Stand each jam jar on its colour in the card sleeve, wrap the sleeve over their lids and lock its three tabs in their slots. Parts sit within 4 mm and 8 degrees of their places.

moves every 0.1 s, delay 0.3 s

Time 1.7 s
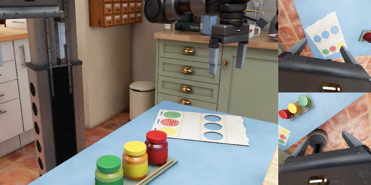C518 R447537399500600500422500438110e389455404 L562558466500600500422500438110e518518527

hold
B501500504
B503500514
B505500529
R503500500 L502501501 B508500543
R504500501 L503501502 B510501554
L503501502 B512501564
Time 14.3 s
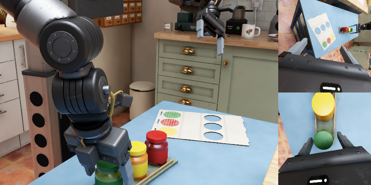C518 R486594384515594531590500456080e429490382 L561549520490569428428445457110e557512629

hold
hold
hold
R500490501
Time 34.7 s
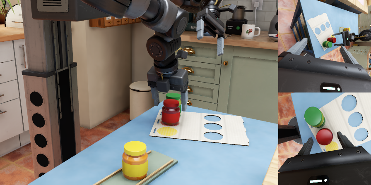C518 R523584473515594531590500456080e485498401 L561549520490569428428445457110e557512629

R483484450
R481492447
R481496447
R481498447
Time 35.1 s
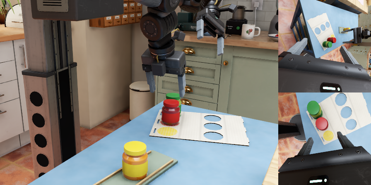C518 R518573457515594531590500456080e470488391 L561549520490569428428445457110e557512629

R482500448e458494488
R482502447e461494490
R481503447e462494493
R481505447
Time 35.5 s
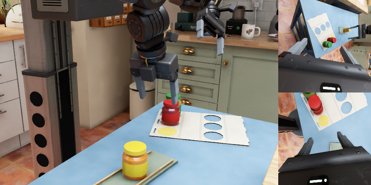C518 R511572436515594531590500456080e452486384 L561549520490569428428445457110e557512629

R482505448
R482509449
R483511453
R487513465
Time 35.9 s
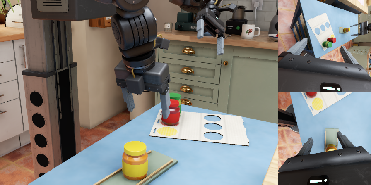C518 R504573415515594531590500457080e438484382 L561549520490569428428445457110e557512629

R492513478
R497508491
hold
hold
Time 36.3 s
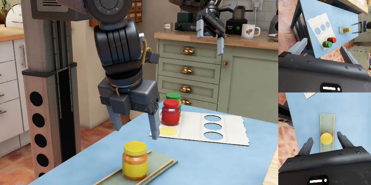C518 R499578401515594531590500457080e433485382 L561549520491569428428445457110e557512629

R500500500
hold
R500504500
R500510500
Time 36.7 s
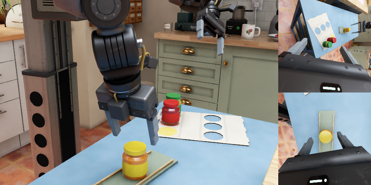C518 R498579400515594531590500456080e433486382 L561549520490569428428445457110e557512629

R500519500
R500530499
R500532499
R500527499
R500516499e505505501
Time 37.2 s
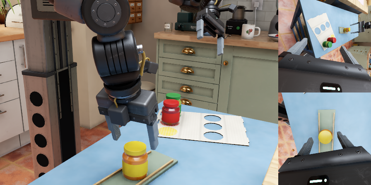C518 R499584400515594531590500457080e435489382 L561549520491569428428445457110e557512629

Re503500500
hold
hold
R499500500500500500462
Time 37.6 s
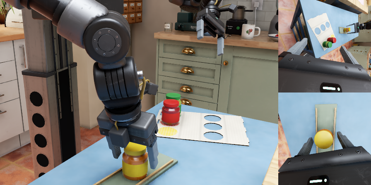C518 R498593399515594531590500456080e438491382 L561549520490569428428445457110e557512629

hold
hold
hold
hold
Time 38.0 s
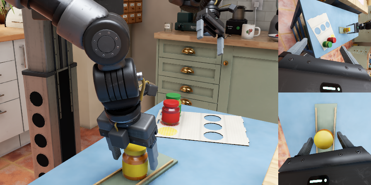C518 R498593400515594531590500456075e438491382 L561549520490569428428445457110e557512629

hold
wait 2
R501492504
R504484510
R510479525
